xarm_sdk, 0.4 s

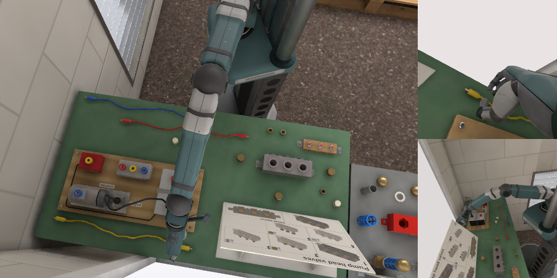R 436 673 41, -6 5 -100, 60 80 0, 13, tips 17 27 106, 17 67 108, 6 43 75. Base. Camera 342 675 1174, -8 -28 -96, -97 26 1
arm.set_servo_cartesian([436.4, 673.3, 40.7, -179.9, -4.5, 143.4])
arm.set_gripper_position(119)
arm.move_thumb(17.1, 26.9, 106.5)
arm.move_index(17.4, 67.3, 108.1)
arm.move_middle(6.2, 43.3, 74.6)
base.move(0.0, 0.0, 0.0)

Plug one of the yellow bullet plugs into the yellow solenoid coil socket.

arm.set_servo_cartesian([434.4, 678.9, 34.8, -180.2, -5.5, 142.0])
arm.set_gripper_position(120)
arm.move_thumb(17.1, 26.8, 106.6)
arm.move_index(17.3, 66.7, 108.3)
arm.move_middle(6.2, 43.4, 74.9)
base.move(0.1, 0.0, 0.0)
